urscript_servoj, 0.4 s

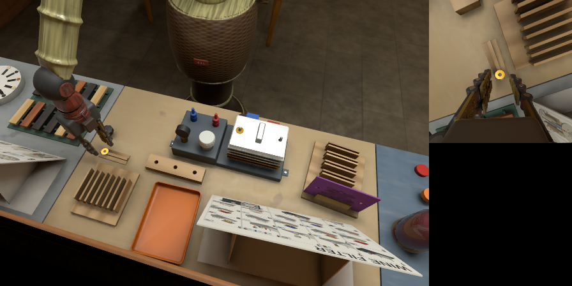R joints 19 44 18 80 1 37 -88, 666 -211 60, 1 0 -100, 93 -36 1, 38. Torso joints 279. Base. Camera 983 227 785, -49 -10 -87, -23 97 2
servoj([0.3262, 0.7655, 0.3146, 1.3915, 0.0154, 0.6523, -1.5378])
rq_move(181)
set_torso([0.279])
set_base([0.000, 0.000, 0.0000])

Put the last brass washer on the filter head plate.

servoj([0.3233, 0.8105, 0.3247, 1.3655, 0.0035, 0.6302, -1.5545])
set_base([0.000, 0.000, -0.0001])
